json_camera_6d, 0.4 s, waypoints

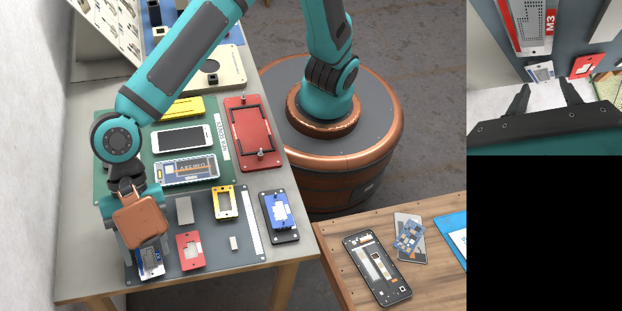R -161 181 798, 19 95 25, 95 -25 21, 58. Camera 772, 0 -62 -78
{"arm": {"position": [-0.161, 0.181, 0.798], "rotation": [-0.258, -0.198, 0.946, 0.947, -0.248, 0.207], "gripper": 0.058}}

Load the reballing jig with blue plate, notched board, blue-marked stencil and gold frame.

{"arm": {"position": [-0.161, 0.188, 0.808], "rotation": [-0.259, -0.198, 0.945, 0.946, -0.250, 0.206], "gripper": 0.051}}
